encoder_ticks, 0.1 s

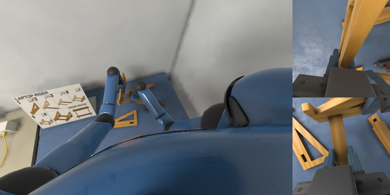R joints -19 5 104 14 -94 -43, 474 -25 109, 15 31 -94, 90 -43 0, 31. L joints -19 30 71 3 -101 -6, 579 31 115, -3 -5 -100, -43 -90 6, 16. Torso joints 724. Base. Camera 91 -20 851, 44 -14 -89, -31 -95 0
1836,2102,3234,2213,977,1559,31,1832,2392,2852,2085,894,1980,16,724,0,0,2048

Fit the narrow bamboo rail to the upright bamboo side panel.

1836,2102,3234,2212,976,1559,56,1832,2393,2854,2085,892,1981,0,725,0,0,2048
